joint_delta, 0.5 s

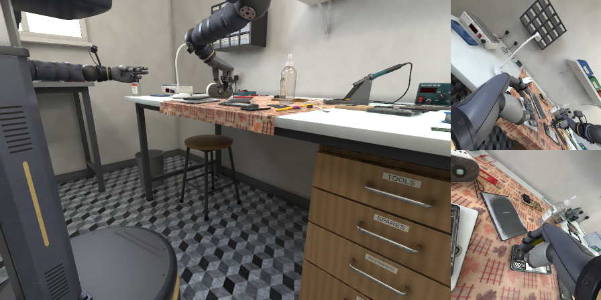R joints 58 33 -87 102 17 -90 104, 559 -157 823, 13 -4 -99, 86 -49 13, 4, tips 15 39 124, 24 58 125, 6 56 125, -10 43 56, -22 42 51. L joints -17 26 7 103 120 -36 -3, 471 229 904, 29 -96 0, -96 -29 0, 35, tips 15 -22 124, 24 -72 125, 6 -72 125, -10 -40 66, -22 -39 59. Torso joints 704. Base. Camera -283 -670 856, 82 49 -29, 52 -86 0

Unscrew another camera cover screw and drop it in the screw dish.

R491420536420528359610496t501509497i498493498m501497499r500500500l500500500 L499501500502500501502499t500500500i500500500m500500500r500500500l500500499 T499 B500500500
